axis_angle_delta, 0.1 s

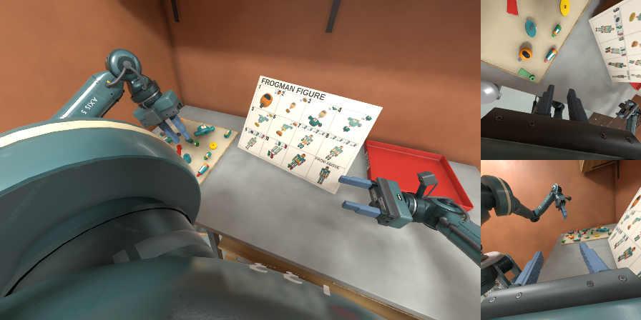R 469 82 149, -53 85 7, 85 53 0, 70. L 255 493 203, 29 -28 -91, 66 -64 41, 26. Base. Head 47 44. Camera 85 60 527, 49 53 -69, 73 -68 0

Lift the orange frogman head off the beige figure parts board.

right position: 0.0 0.0 0.0
left position: -1.5 2.5 -6.7; rotation: 0.64 0.10 -0.76 17.7
base: 0.0 0.0 0.0
